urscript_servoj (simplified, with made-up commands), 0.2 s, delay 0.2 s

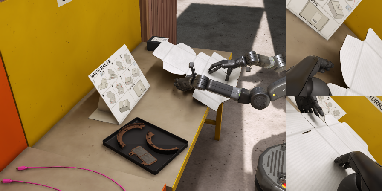R joints 41 16 -48 107 -6 -66 38, 576 -21 824, 49 3 -87, 83 28 48, 96, tips 15 -13 123, 21 106 124, 4 107 125, -13 107 122, -28 104 102. L joints 58 13 0 54 59 -64 45, 732 176 888, 16 -95 -25, -89 -25 39, 96, tips 15 12 123, 21 -106 124, 4 -106 125, -13 -107 122, -28 -104 102. Torso joints 213. Base. Camera 263 1812 1810, 35 -78 -52, -92 -39 -5
right: servoj([0.7162, 0.2817, -0.8331, 1.8645, -0.1078, -1.1493, 0.6551])
right: rq_move(0)
right: set_thumb([0.015, -0.013, 0.123])
right: set_index([0.021, 0.106, 0.124])
right: set_middle([0.004, 0.107, 0.125])
right: set_ring([-0.013, 0.107, 0.122])
right: set_little([-0.028, 0.104, 0.102])
left: servoj([1.0156, 0.2201, 0.0013, 0.9398, 1.0235, -1.1168, 0.7775])
left: rq_move(0)
left: set_thumb([0.015, 0.012, 0.123])
left: set_index([0.021, -0.106, 0.124])
left: set_middle([0.004, -0.106, 0.125])
left: set_ring([-0.013, -0.107, 0.122])
left: set_little([-0.028, -0.104, 0.102])
set_torso([0.213])
set_base([0.000, 0.000, 0.0000])

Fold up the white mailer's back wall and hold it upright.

right: servoj([0.7078, 0.2857, -0.8342, 1.8550, -0.1203, -1.1281, 0.6622])
right: rq_move(18)
right: set_thumb([0.017, -0.009, 0.124])
right: set_middle([0.004, 0.106, 0.125])
left: servoj([1.0345, 0.1707, -0.0214, 0.9047, 1.0300, -1.1210, 0.7571])
left: set_thumb([0.015, 0.013, 0.123])
set_base([0.000, 0.000, 0.0001])
